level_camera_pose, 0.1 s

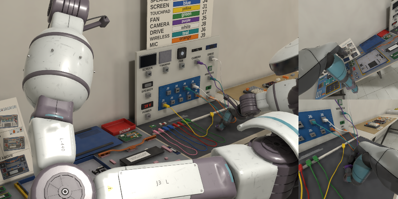R 349 886 1844, -52 84 15, 33 3 94, 12, tips 24 35 133, 26 81 135, 9 54 92. L -241 405 1096, 0 100 0, 63 0 -78, 119, tips 21 14 152, 30 -130 154, 6 -130 154. Base. Camera 887, 1 38 93, 100 -1 0
R587722711448584515533503594012t500500500i500500500m500500500 L440601524500600500563500422119t500500500i500500500m500500500 B500500500

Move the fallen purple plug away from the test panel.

R588721711450585517533500594014t501498500i500502500
